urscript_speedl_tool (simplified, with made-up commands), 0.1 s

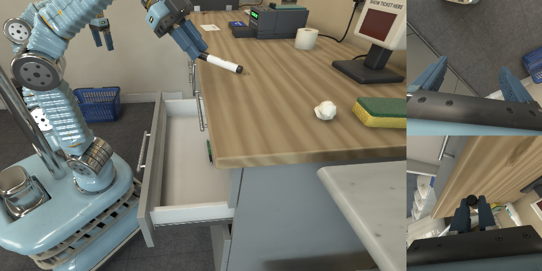R -14 154 516, 63 74 -25, 61 -27 75, 19. L -484 301 1087, 0 100 0, -77 0 64, 94. Camera 527, 0 62 78, 100 1 0

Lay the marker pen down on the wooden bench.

right: speedl(in_tool([-0.070, 0.109, 0.172, -0.18, 0.21, -1.35]), a=5)
right: rq_move(254)
left: speedl(in_tool([0.000, -0.005, -0.002, 0.00, 0.00, 0.00]), a=5)
left: rq_move(0)
